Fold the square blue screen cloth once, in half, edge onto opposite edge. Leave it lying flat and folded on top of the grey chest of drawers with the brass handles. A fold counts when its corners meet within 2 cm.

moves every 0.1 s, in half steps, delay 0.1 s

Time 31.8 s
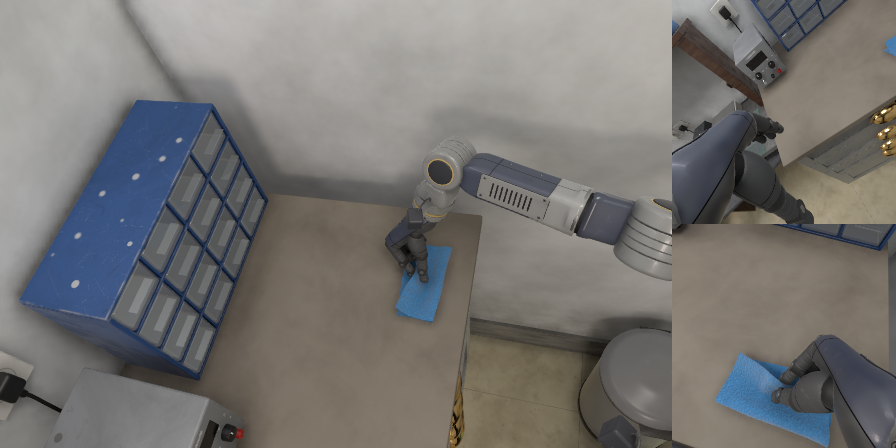C555 R493714361516585449412535531000t514539626i516552626m507545564r489542556l478541552e576665341 L511676261500600500596500473096t515512623i521394624m504394625r487393622l472396602e589678239

Rt501500498i500502499m500500506r500499504l501498505
Rt501496498i499509500m500501507r501498508l500498504
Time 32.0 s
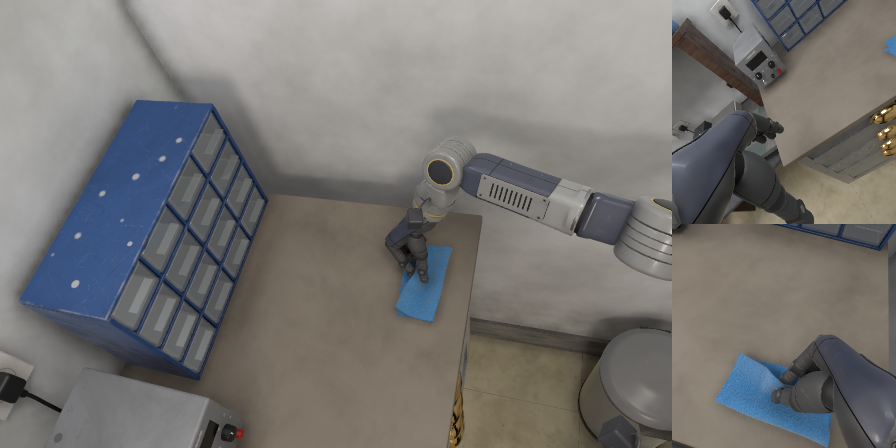C555 R493714361516585449412535531000t514538626i516552626m507544565r490542557l478541552e576665341 L511676261500600500596500473096t515512623i521394624m504394625r487393622l472396602e589678239

Rt501496498i499512500m500500506l501498506
Rt500496499i499508499m500499505r500499504
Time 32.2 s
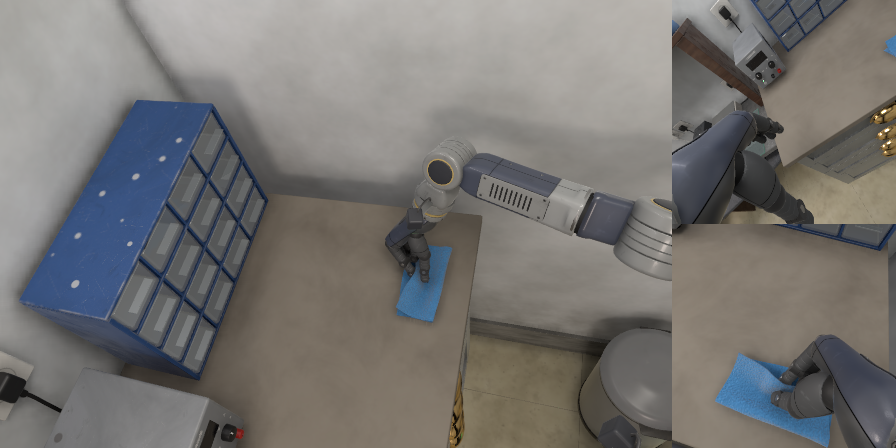C555 R493714361516585449412535531000t515537625i516554626m507545569r490541561l478540555e576665341 L511676261500600500596500473096t515512623i521394624m504394625r487393622l472396602e589678239

Rt500498500i500502499m500500502r500500502
Ri500499500m500500501
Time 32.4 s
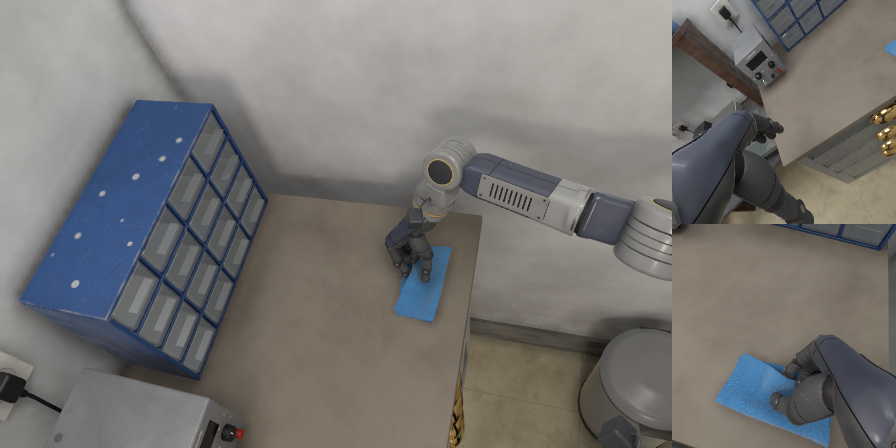C555 R493714361516585449412535531004t515534624i516561625m507544573r490540565l479539559e576665341 L511676261500600500596500473096t515512623i521394624m504394625r487393622l472396602e589678239

R501494498t500497500i500502500
R501482504501500504500
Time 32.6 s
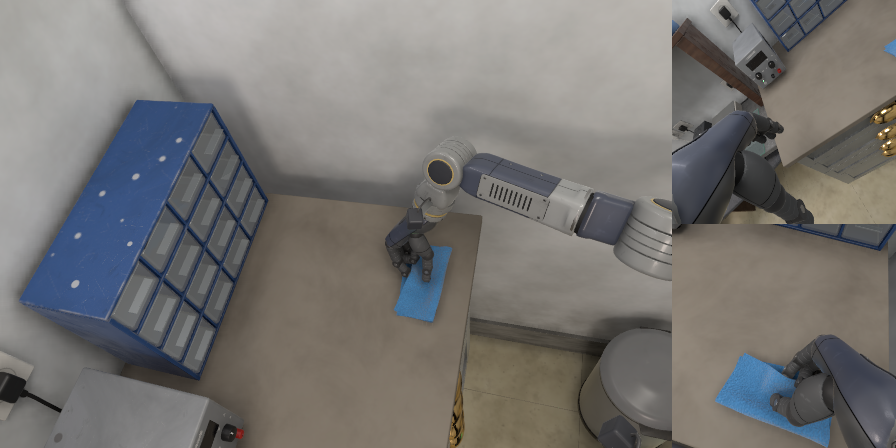C555 R493714361516585449412535531004t515533624i516560625m507544574r490540566l479539559e576665341 L511676261500600500596500473096t515512623i521394624m504394625r487393622l472396602e589678239

R499464510503498510500t500495500i499504500
R502444511504500512500e515484516
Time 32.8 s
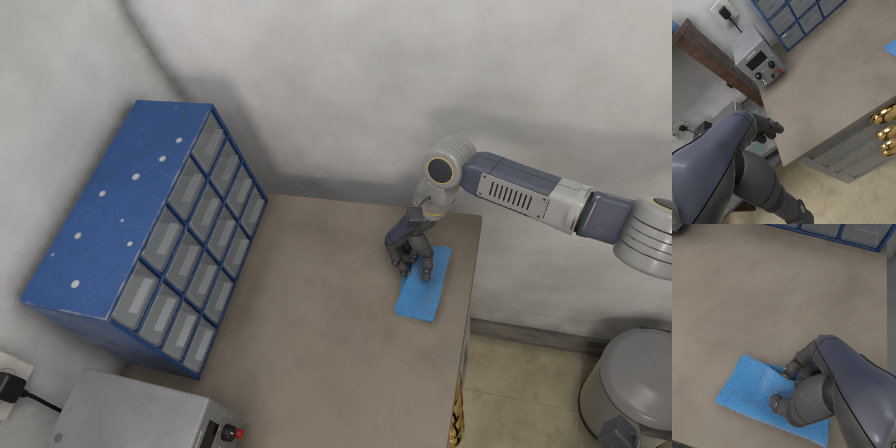C555 R493712361515585450411534531007t515532624i516562625m507544574r490540566l479539559e576665341 L511676261500600500596500473096t515512623i521394624m504394625r487393622l472396602e589678239

R509428505505500515500t500495500i499505500
R521418495507500517500i500504500
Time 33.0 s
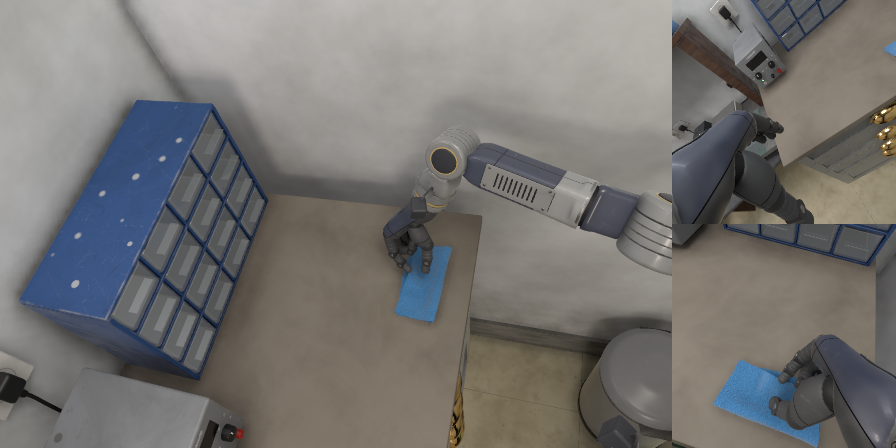C555 R492707363511586451410530531010t515529624i515564625m507544574r490540566l479539559e578663343 L511676261500600500596500473096t515512623i521394624m504394625r487393622l472396602e589678239

R536416481506500519500t500495500i500506500
R556428469506500519500
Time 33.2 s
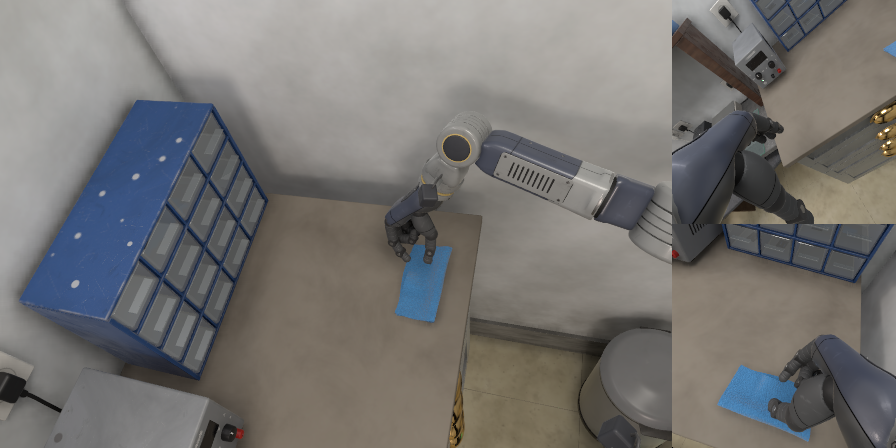C555 R494698363506588454408523532014t515526624i515567625m507544574r490540566l479539559e583664345 L511676261500600500596500473096t515512623i521394624m504394625r487393622l472396602e589678239

R569444463506500519500t500495500i500505500e583536500
R577462462506500519500e584542490
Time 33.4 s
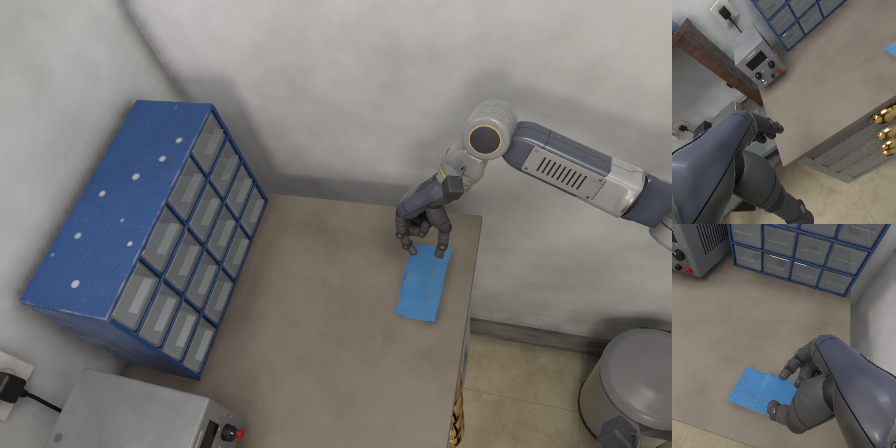C555 R499690360499590456407515532018t515524624i515570625m507544574r490540566l479539559e591667345 L511676261500600500596500473096t515512623i521394624m504394625r487393622l472396602e589678239

R577478464505498517500t500495500i500505500e575546480
R561490471502498511500t500496500
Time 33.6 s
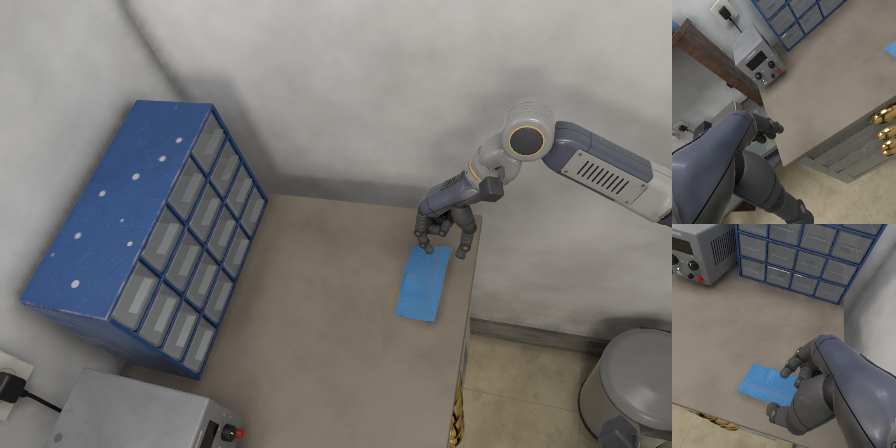C555 R507685356492591459406507533022t515521624i515573625m507544574r490540566l479539559e601672344 L511676261500600500596500473096t515512623i521394624m504394625r487393622l472396602e589678239

R541496481501498509500
R519498490
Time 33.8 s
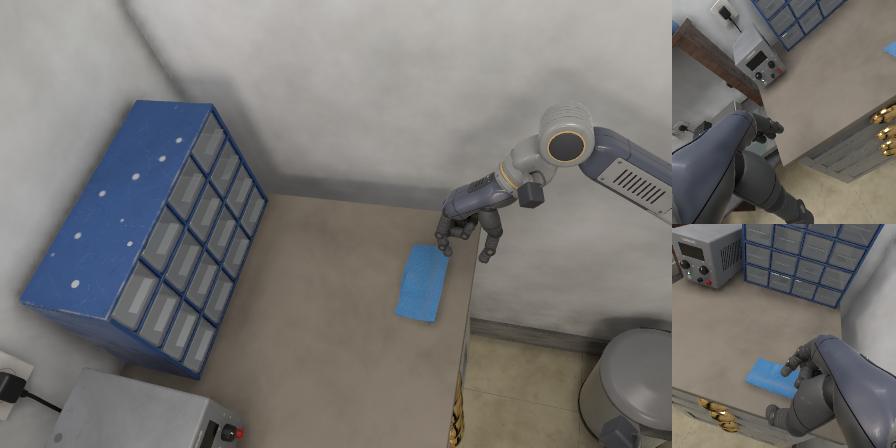C555 R514684353487591460406501533026t515519624i515575625m507544574r490540566l479539559e608677342 L511676261500600500596500473096t515512623i521394624m504394625r487393622l472396602e589678239

hold
hold
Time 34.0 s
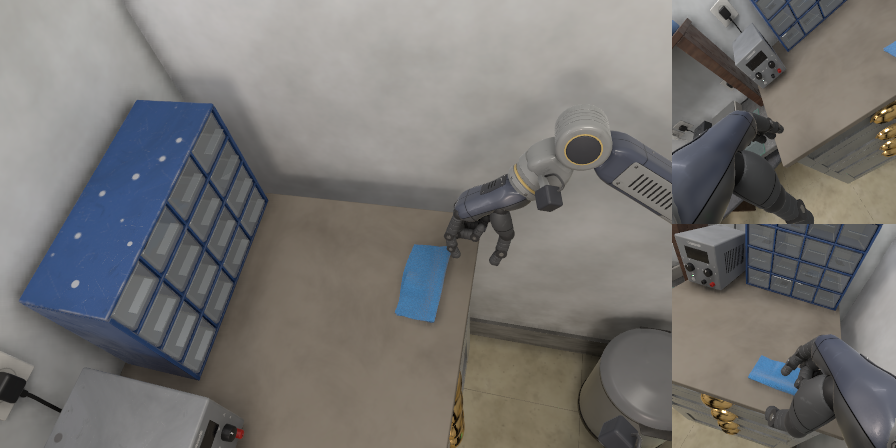C555 R517684352485591461405499532028t515518624i515576625m507544574r490540566l479539559e610679340 L511676261500600500596500473096t515512623i521394624m504394625r487393622l472396602e589678239

hold
hold
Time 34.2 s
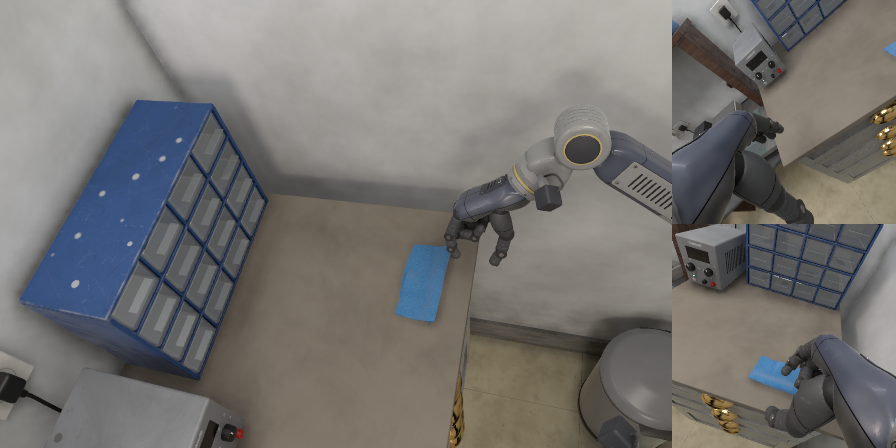C555 R517684352486591460405499532028t515518624i515576625m507544574r490540566l479539559e610679340 L511676261500600500596500473096t515512623i521394624m504394625r487393622l472396602e589678239

hold
hold
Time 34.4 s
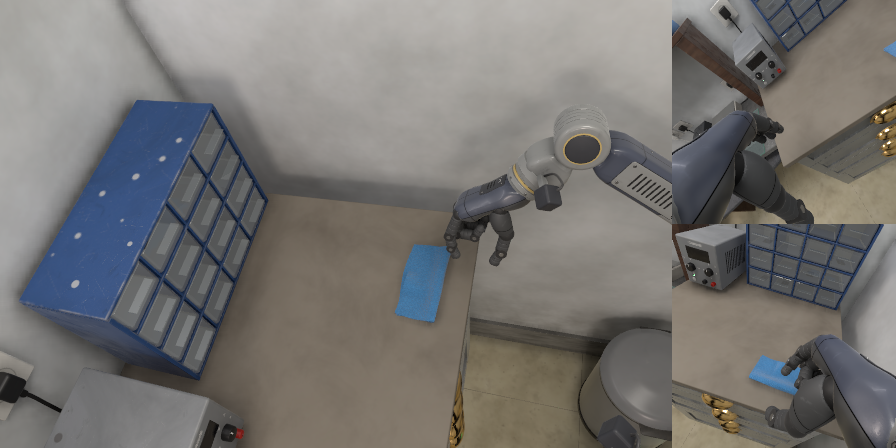C555 R517684352486591460405499532028t515518624i515576625m507544574r490540566l479539559e610679340 L511676261500600500596500473096t515512623i521394624m504394625r487393622l472396602e589678239

hold
hold
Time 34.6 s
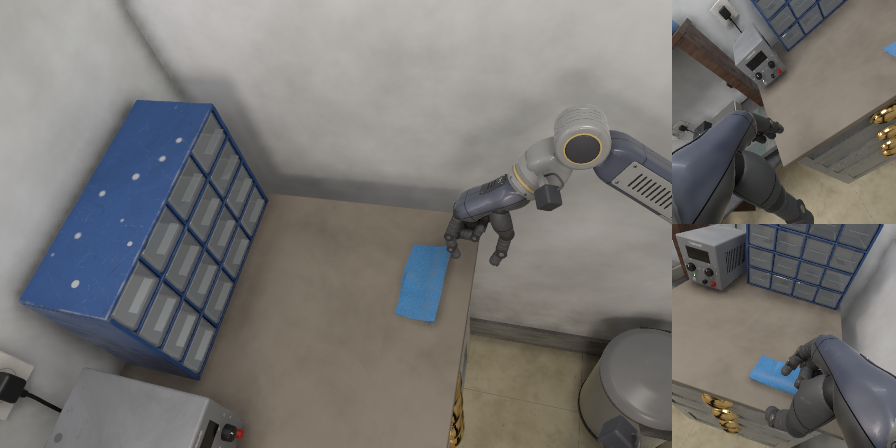C555 R517684352486591460405499532028t515518624i515576625m507544574r490540566l479539559e610679340 L511676261500600500596500473096t515512623i521394624m504394625r487393622l472396602e589678239

hold
hold
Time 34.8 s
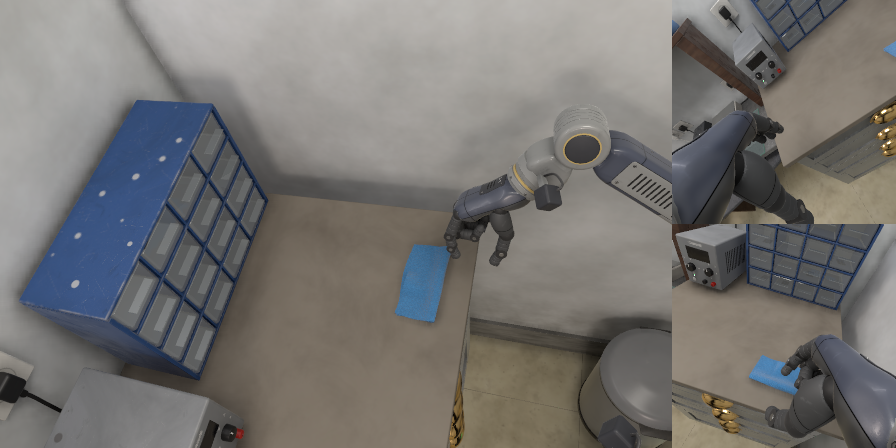C555 R517684352486591460405499532028t515518624i515576625m507544574r490540566l479539559e610679340 L511676261500600500596500473096t515512623i521394624m504394625r487393622l472396602e589678239

hold
hold
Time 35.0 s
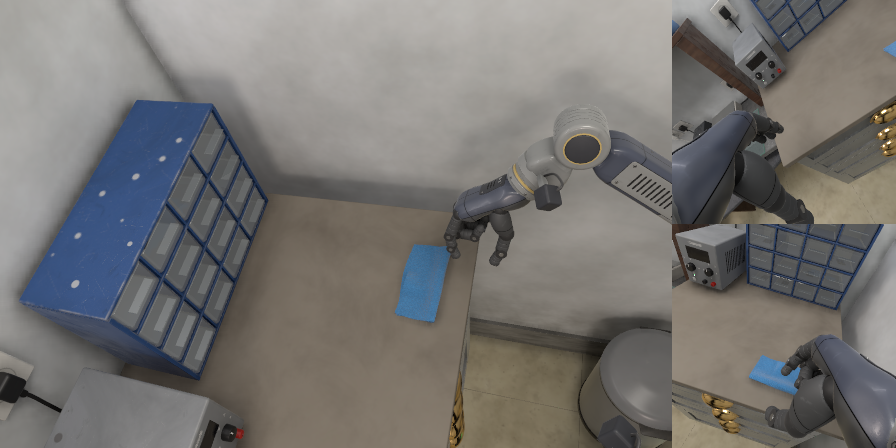C555 R517684352486591460405499532028t515518624i515576625m507544574r490540566l479539559e610679340 L511676261500600500596500473096t515512623i521394624m504394625r487393622l472396602e589678239

done
